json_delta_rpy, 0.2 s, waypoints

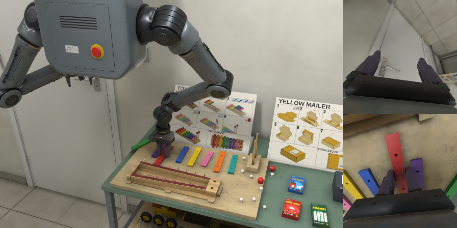R 273 -111 32, 0 0 -100, 6 100 0, 31. L 348 365 313, 39 27 -88, -57 82 0, 94. Base. Camera -972 -651 944, 83 33 -46, 36 -93 -3

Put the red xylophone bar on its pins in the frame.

{"right": {"position": {"x": 0.1, "y": 0.1, "z": 3.6}, "rotation": {"roll": 0.1, "pitch": -0.1, "yaw": 0.4}, "grip": 0.00}, "base": {"forward": 0.0, "left": 0.1, "turn_left": 0.0}}
